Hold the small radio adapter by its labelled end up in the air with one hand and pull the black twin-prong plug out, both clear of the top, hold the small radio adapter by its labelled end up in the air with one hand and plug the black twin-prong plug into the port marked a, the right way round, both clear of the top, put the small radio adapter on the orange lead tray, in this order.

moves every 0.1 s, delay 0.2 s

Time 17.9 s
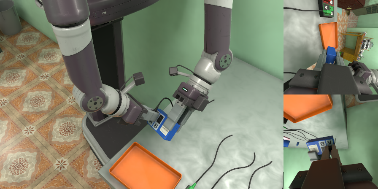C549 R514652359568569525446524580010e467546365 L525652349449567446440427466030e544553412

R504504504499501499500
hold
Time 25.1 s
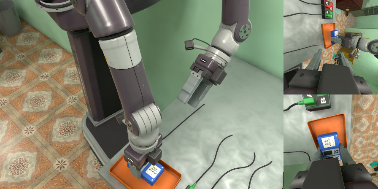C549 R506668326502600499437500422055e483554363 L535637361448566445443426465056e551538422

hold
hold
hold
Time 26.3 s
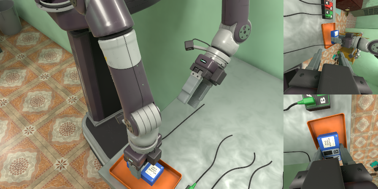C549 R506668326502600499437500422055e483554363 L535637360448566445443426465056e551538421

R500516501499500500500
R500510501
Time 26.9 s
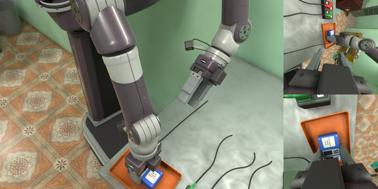C549 R506677326501600499437500422055e484563362 L535637360448566445443426465056e551538421

R500498501500500500513
hold
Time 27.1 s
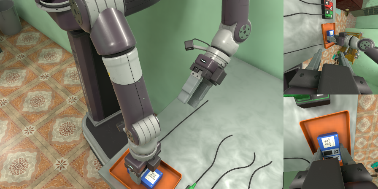C549 R506678326501600498437500422055e484563362 L535637360448566445443426465056e551538421

R500499501
hold
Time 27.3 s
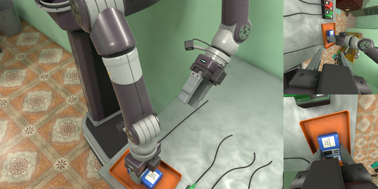C549 R506678326501600498437500422063e484563362 L535637360448566445443426465056e551538421

R500496501
R500482501
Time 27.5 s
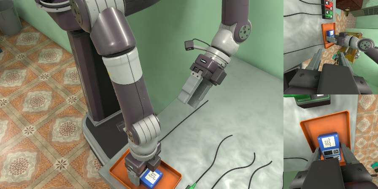C549 R506678327501600499437500422068e484563362 L535637360448566445443426465056e551538421

R500466501500500500526
R499454501
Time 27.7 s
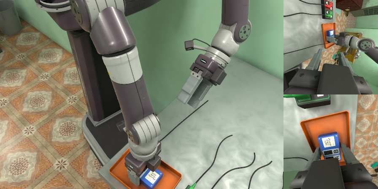C549 R506677326501600499437500422068e484563362 L535637360448566445443426465056e551538421

R499450501
R499453501
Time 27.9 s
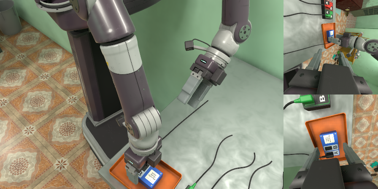C549 R506669326502600498437500422093e483557363 L535637360448566445443426465056e551538421

R499461501
R499476501
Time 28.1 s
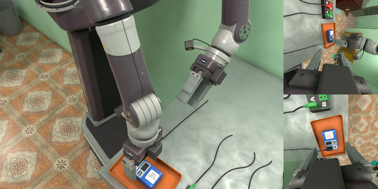C549 R506658326502600498437499422094e482548365 L535637360448565445443426465056e551538421

hold
R500498501
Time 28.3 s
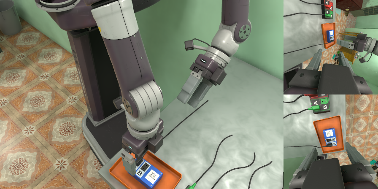C549 R506651326502600498437499422094e481542366 L535637360448565445443426465056e551538421

hold
hold
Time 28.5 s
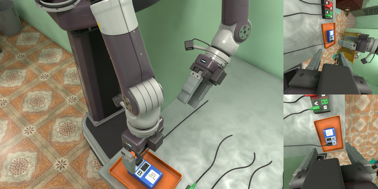C549 R506650326501600498437500422094e481540367 L535637360448566445443426465056e551538421

hold
hold
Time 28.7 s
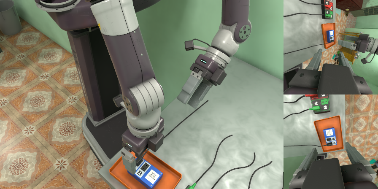C549 R506650326501600499437500422094e481540367 L536637360448566445443426465056e551538421

hold
hold
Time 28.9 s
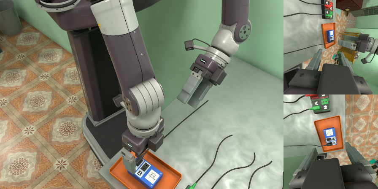C549 R506650326501600499437500422094e481540367 L535637360448566445443426465056e551538421

hold
hold
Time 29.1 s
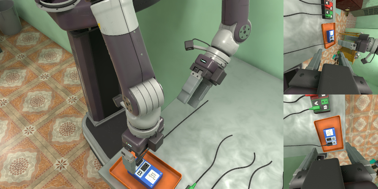C549 R506650326501600499437500422094e481540367 L535637360448566445443426465056e551538421

hold
hold
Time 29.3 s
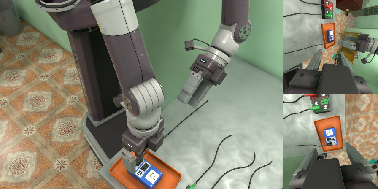C549 R506650326501600499437500422094e481540367 L535637360448566445443426465056e551538421

done
